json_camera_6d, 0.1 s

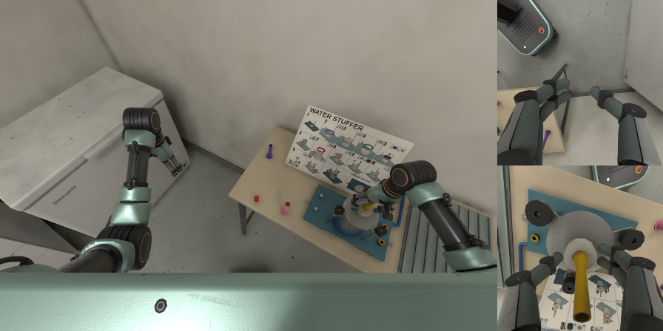R 415 150 708, 0 54 84, -98 -18 11, 51, tips 0 -35 146, 12 34 147, -12 34 146. L -284 6 734, 0 54 84, -77 -54 34, 30, tips 0 24 146, 12 -23 147, -12 -23 147. Base. Head 0 57. Camera 1654, 0 -54 -84
{"right": {"position": [0.415, 0.150, 0.708], "rotation": [-0.213, 0.823, -0.527, -0.977, -0.180, 0.113], "gripper": 0.051, "thumb": [0.000, -0.035, 0.146], "index": [0.012, 0.034, 0.147], "middle": [-0.012, 0.034, 0.146]}, "left": {"position": [-0.284, 0.006, 0.734], "rotation": [-0.635, 0.650, -0.417, -0.773, -0.536, 0.341], "gripper": 0.030, "thumb": [0.000, 0.024, 0.146], "index": [0.012, -0.023, 0.147], "middle": [-0.012, -0.023, 0.147]}, "base": [0.000, 0.000, 0.000], "head": [0.001, 1.001]}

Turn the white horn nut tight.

{"right": {"position": [0.415, 0.150, 0.708], "rotation": [0.263, 0.812, -0.521, -0.965, 0.220, -0.143], "gripper": 0.051, "thumb": [0.000, -0.034, 0.145], "index": [0.012, 0.034, 0.147], "middle": [-0.012, 0.034, 0.146]}, "left": {"position": [-0.284, 0.006, 0.735], "rotation": [-0.635, 0.650, -0.417, -0.773, -0.536, 0.341], "gripper": 0.031, "thumb": [0.000, 0.024, 0.146], "index": [0.012, -0.023, 0.146], "middle": [-0.012, -0.023, 0.147]}, "base": [0.000, 0.000, 0.000], "head": [0.000, 1.001]}
